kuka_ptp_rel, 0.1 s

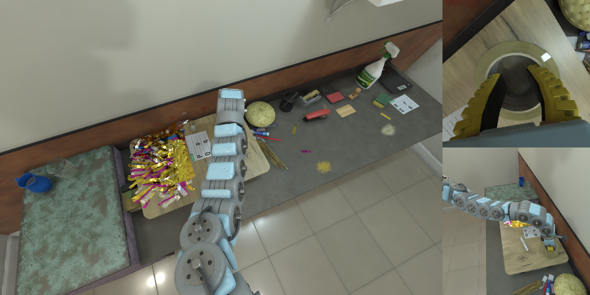R joints -10 19 21 9 23 -28 -3, 779 -246 807, 24 -8 -97, -34 -94 0, 32. Torso joints 245. Base. Camera 279 -22 1575, 42 -16 -89, -35 -94 0

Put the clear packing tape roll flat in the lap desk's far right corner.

PTP_REL {A1 0.01, A2 -0.07, A3 0.06, A4 0.08, A5 0.19, A6 0.02, A7 0.06}
GRIP(22.1)
